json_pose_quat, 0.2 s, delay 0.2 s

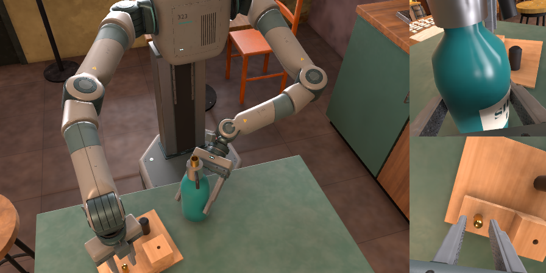R 781 -477 69, 0 0 -100, -30 95 0, 39. L 666 -236 68, 57 -70 -43, -78 -63 0, 87. Camera 1260 -450 998, -65 28 -71, 39 92 1
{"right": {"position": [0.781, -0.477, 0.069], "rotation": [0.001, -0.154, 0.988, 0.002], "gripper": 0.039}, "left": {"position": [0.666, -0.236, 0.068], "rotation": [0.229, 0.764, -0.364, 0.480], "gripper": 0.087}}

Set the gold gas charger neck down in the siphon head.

{"right": {"position": [0.780, -0.476, 0.054], "rotation": [0.002, -0.154, 0.988, 0.001]}, "left": {"position": [0.666, -0.237, 0.069], "rotation": [0.229, 0.764, -0.364, 0.481], "gripper": 0.078}}
